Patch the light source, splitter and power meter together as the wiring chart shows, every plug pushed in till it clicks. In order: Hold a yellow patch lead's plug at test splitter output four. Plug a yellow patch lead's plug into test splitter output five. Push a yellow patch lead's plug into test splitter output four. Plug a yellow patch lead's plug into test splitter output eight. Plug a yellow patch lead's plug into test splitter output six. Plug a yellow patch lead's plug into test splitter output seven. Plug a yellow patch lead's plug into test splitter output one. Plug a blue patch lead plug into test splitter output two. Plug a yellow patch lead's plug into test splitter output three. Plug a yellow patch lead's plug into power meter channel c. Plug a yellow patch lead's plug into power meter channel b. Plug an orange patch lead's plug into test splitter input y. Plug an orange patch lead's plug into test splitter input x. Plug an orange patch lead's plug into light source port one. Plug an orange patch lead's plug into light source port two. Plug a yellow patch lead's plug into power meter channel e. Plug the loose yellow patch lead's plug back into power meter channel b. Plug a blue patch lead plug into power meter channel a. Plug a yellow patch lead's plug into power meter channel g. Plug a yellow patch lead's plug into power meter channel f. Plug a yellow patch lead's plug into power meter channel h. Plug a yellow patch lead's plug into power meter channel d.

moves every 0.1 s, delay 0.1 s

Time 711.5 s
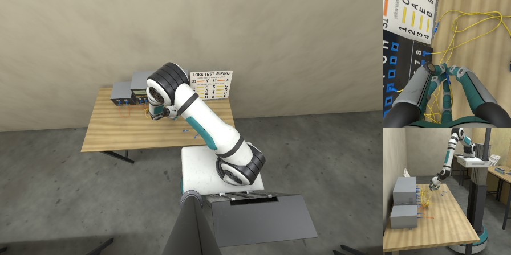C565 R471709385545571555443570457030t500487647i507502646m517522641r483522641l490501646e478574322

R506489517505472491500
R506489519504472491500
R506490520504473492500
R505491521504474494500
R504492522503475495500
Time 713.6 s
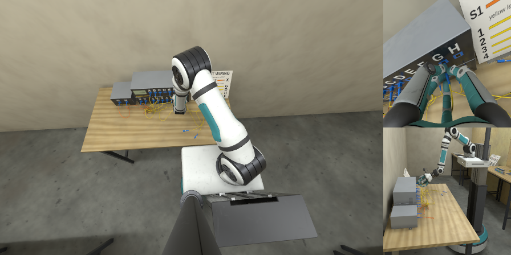C565 R472699415493552585515585450030t500487647i507502646m517522641r483522641l490501646e495570334

R501499504501500500500
R501499503506499501500t500496499
R501500503511499502500t500492499
R501500503513499502500t500493498
R500499504513499502500t500496500
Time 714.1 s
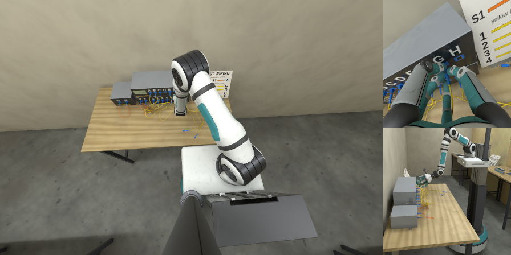C565 R472700417492543590514590459033t500482646i507502646m517522641r483522641l490502646e494574337

R500498503509499502500t500501501
Rt500503501
hold
hold
Rt500509500m496495501r504495501
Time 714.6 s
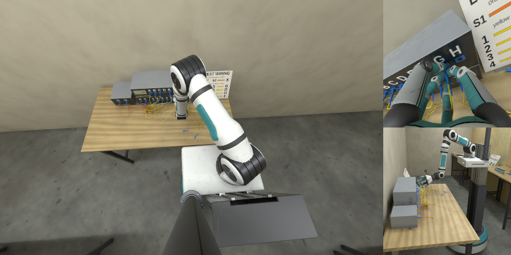C565 R472700417490534594513594467032t500483646i507502645m517522641r483522641l490502646e492579338

hold
Rm496495501r504495501
Rt500507499m496495501r504495501
Rt500509497m496495500r504495500
Rt500511495m496495500r504495500
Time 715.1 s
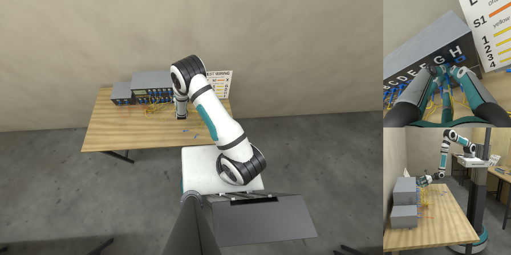C565 R472700417490534594513594468018t500490648i507503645m512516643r488516643l490502646e492580339

hold
hold
hold
R500498505
R500498507
R500498509
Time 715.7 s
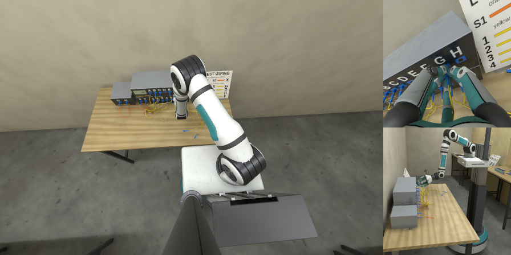C565 R472699418490534594513594468014t500491648i507503645m510515644r490515644l489503646e492579339

R500498510
R500498510t500501498m497494500r503494500
R501499507t500501497
Rt500501497m497494500
Rm497494500r502494500
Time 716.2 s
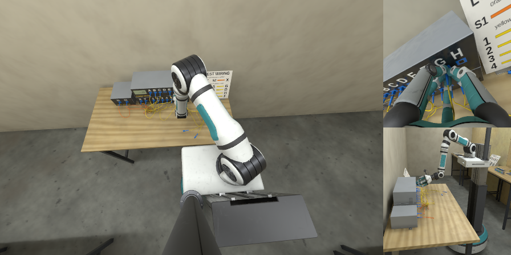C565 R472699419490534594513594468013t500490646i506503645m510515646r492514646l489502646e493580339

Rt500504499r502494500l513498493
R501498503t500506499m497494499
R501498501
R501499499500500500500t500501501m496494499r502493499
R501499497t500502500m496493498
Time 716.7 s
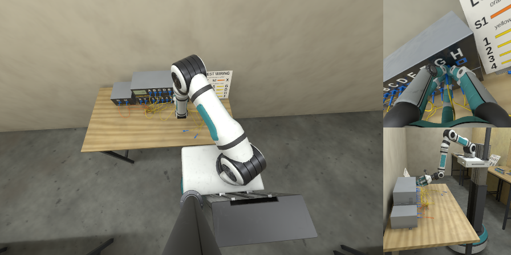C565 R472699418490533594513594468011t500491647i507502645m509514649r494513648l489501647e493580339

R501499497t500503499m495492497
Rt500505498i489499494m496493497l514501492
Rt500507496
Rt500509494
Rt500497498i506498501m504505501r495504501l494498500
Rt500493499
Rt500492498i506498501m504505500r495504500l494498500
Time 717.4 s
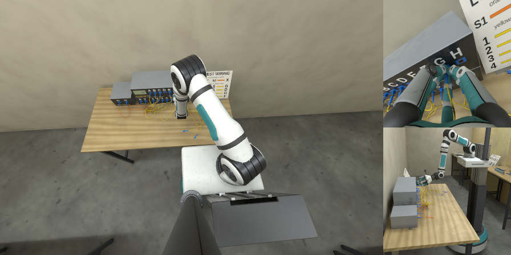C565 R472700418490534594513594468014t500488647i509500646m510515650r493512649l487499647e492579338

Rt500490499i506497501m504505500r496505500l494498500
Rt500495501i506496500m504505500r496505500l494497500
Rt500500502i505496500m504505500r496505500l496496500
Rt500503501i506497500m504505499r496505499
Rt500504500i505498500m504505499r496505499
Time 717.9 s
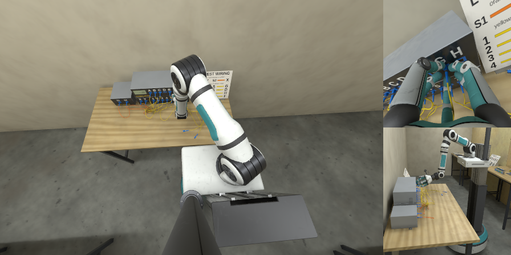C565 R472699417490534594513594468030t500480646i516496646m515521650r487518649l479495646e493579338

Rt500504500m504505499r496505499
Rt500502500i502499500m504505499r496505499
Rt500499500m503505499r496505499
Rt500498500m503505499r496506499
Rt500498500i500499500m502503498r496506500
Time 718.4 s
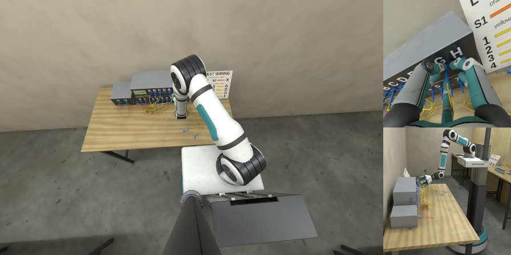C565 R472699417490534594513594468039t500484647i521494646m521528648r482525647l478494647e493579338

R501498497
R501491487
R501483476
R501479470
R501479470
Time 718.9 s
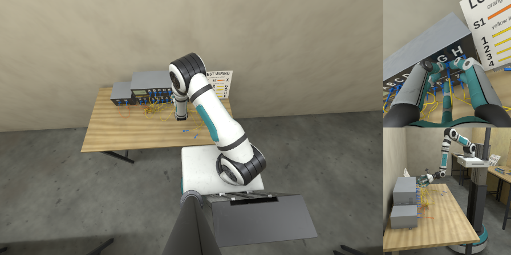C565 R472696412490534594513594468047t500482647i521493646m522531646r478531647l478494647e492575335

R502480470
R502482470499500500500
R502488469496500500500
R502495467492500499500
R503498466489500499500
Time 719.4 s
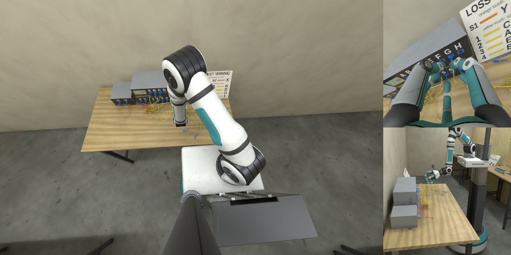C565 R472687396490536593514593465047t500482647i521493646m523531646r478531647l478494647e490563325

R504498467489500499500
R504498467489501499500
R503498468489501500500
R502499480493500500500
hold
